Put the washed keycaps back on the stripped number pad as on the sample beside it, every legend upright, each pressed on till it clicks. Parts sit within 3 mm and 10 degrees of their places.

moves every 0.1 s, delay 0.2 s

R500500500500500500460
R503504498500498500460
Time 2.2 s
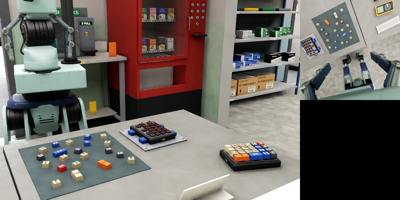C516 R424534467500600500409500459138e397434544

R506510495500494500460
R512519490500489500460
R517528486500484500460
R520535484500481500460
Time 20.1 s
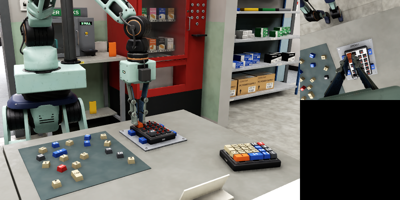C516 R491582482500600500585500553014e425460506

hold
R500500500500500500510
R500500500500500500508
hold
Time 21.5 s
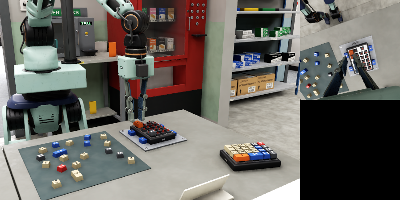C516 R489578479500600500588500547022e422458506

R472500452500527500500
R471500450499527501500
R471500450499527501500
R472500451499527500500
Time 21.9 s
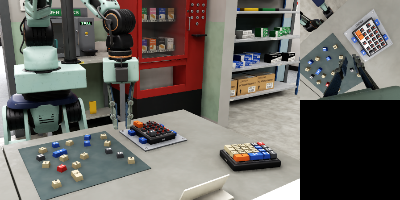C516 R479577460500600501599500512022e418460501

R472500451500527500500
R472500451500527500500
R472501450499527500500
R472503451499527500500
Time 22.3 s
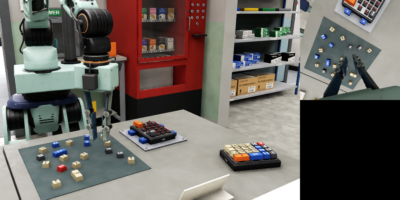C516 R466577438500600501596500471022e415466494

R473506453499526500500
R477513459499523500500
R482519467499518501500
R488518478499512501500
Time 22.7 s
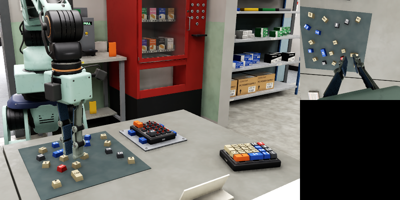C516 R454578416500600501576500435022e413477486

R493512487499507500500
R496505494
R499502499499501500500
hold
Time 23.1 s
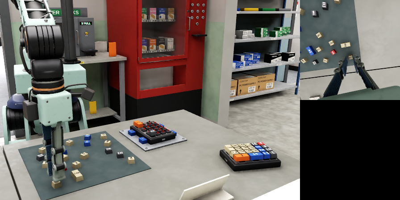C516 R448585405500600501561501420022e413489480

hold
hold
R500500500
hold
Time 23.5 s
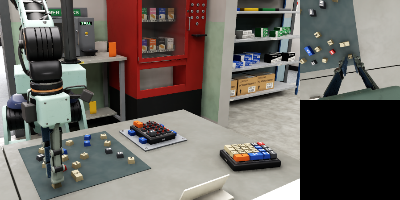C516 R448586405500600500560500420022e413488480

hold
R500503499
R500506498500501500500
R500507499
R500505500
R500504500
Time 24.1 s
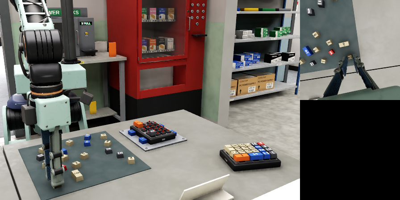C516 R448587404500600500559500419022e413490480

hold
hold
R500500500500500500489
hold
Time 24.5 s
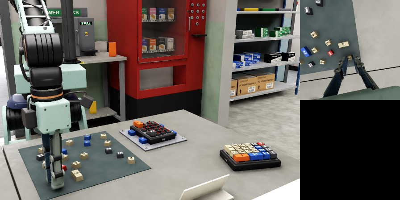C516 R448589404500600500559500419022e413490479

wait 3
R500500500500500500495
hold
hold
R500494500
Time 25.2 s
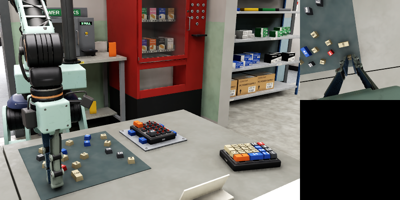C516 R448589404500600500559500419015e413490479

R500487501500501500500
R503484506500507500500
R508484513500515500500
R513482522500524500500
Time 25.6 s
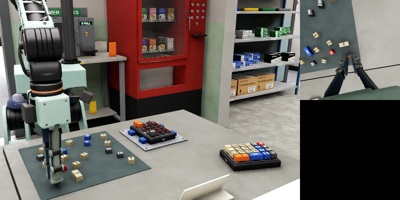C516 R448585405500600500557500418015e413489480

R517481529500532500500
R519486534500538500500
R521493536501541500500
R522497536501542500500
